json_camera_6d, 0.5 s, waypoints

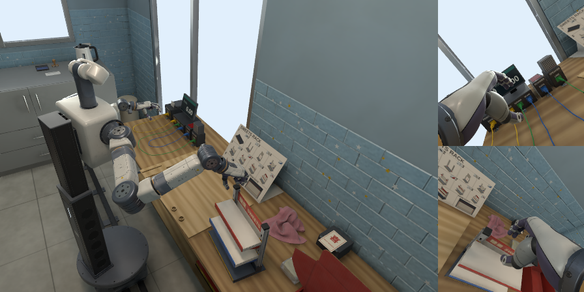R 65 159 1196, 7 80 59, 91 -30 30, 50, tips 15 14 125, 23 79 125, 7 80 125, -10 41 66, -21 39 60. L -445 -220 1999, 53 57 62, -76 65 5, 70, tips 15 -5 125, 24 -89 126, 7 -89 125, -10 -40 66, -22 -39 60. Base. Camera 1176, 6 -82 -57
{"right": {"position": [0.065, 0.159, 1.196], "rotation": [-0.415, -0.514, 0.750, 0.907, -0.299, 0.296], "gripper": 0.050, "thumb": [0.015, 0.014, 0.125], "index": [0.023, 0.079, 0.125], "middle": [0.007, 0.080, 0.125], "ring": [-0.010, 0.041, 0.066], "little": [-0.021, 0.039, 0.060]}, "left": {"position": [-0.445, -0.220, 1.999], "rotation": [0.374, 0.498, -0.782, -0.758, 0.651, 0.052], "gripper": 0.070, "thumb": [0.015, -0.005, 0.125], "index": [0.024, -0.089, 0.126], "middle": [0.007, -0.089, 0.125], "ring": [-0.010, -0.040, 0.066], "little": [-0.022, -0.039, 0.060]}, "base": [0.000, 0.000, 0.000]}

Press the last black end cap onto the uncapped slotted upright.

{"right": {"position": [0.063, 0.162, 1.186], "rotation": [-0.415, -0.536, 0.735, 0.906, -0.311, 0.285], "gripper": 0.050, "thumb": [0.015, 0.014, 0.125], "index": [0.023, 0.079, 0.125], "middle": [0.007, 0.079, 0.125], "ring": [-0.010, 0.041, 0.066], "little": [-0.021, 0.039, 0.060]}, "left": {"position": [-0.445, -0.220, 2.000], "rotation": [0.375, 0.498, -0.782, -0.758, 0.650, 0.051], "gripper": 0.070, "thumb": [0.015, -0.004, 0.125], "index": [0.024, -0.089, 0.126], "middle": [0.007, -0.089, 0.125], "ring": [-0.010, -0.040, 0.066], "little": [-0.021, -0.039, 0.060]}, "base": [0.000, 0.000, 0.000]}
